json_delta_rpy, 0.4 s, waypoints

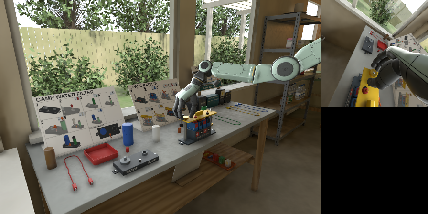R 785 172 149, 1 0 -100, 47 88 0, 40, tips 20 27 149, 30 86 150, 8 85 150, -14 48 80. Base. Camera 304 1008 481, 59 -76 -28, -79 -61 -1

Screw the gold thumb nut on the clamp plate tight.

{"arm": {"position": {"x": 0.9, "y": 1.0, "z": 0.1}, "grip": 0.25, "thumb": {"thumb_x": 0.0, "thumb_y": 6.0, "thumb_z": 0.0}, "index": {"index_x": 0.0, "index_y": -5.0, "index_z": 0.0}, "middle": {"middle_x": 0.0, "middle_y": -5.0, "middle_z": 0.0}, "ring": {"ring_x": 0.0, "ring_y": 0.0, "ring_z": 0.7}}, "base": {"forward": -0.1, "left": 0.0, "turn_left": 0.0}}
